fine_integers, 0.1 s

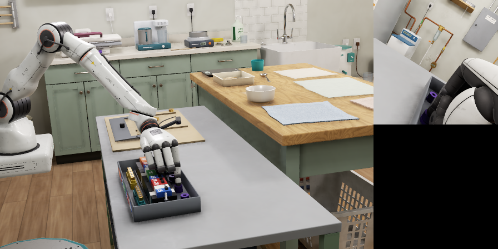R 588 -548 40, 14 -45 -89, 5 -89 45, 0, tips 30 62 114, 24 68 177, 9 62 105, -14 57 94, -32 55 85. Base. Camera 339 -1883 605, 20 94 -27, 97 -23 -5
58768,-54825,4022,26663,1042,1667,0,3025,6194,11419,2433,6835,17688,870,6157,10530,-1388,5724,9369,-3176,5490,8481,0,0,0

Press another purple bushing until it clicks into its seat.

58677,-54681,3313,26839,1110,1553,0,3024,6221,11412,2348,7051,17760,863,6142,10560,-1386,5718,9370,-3112,5553,8474,11,-2,0
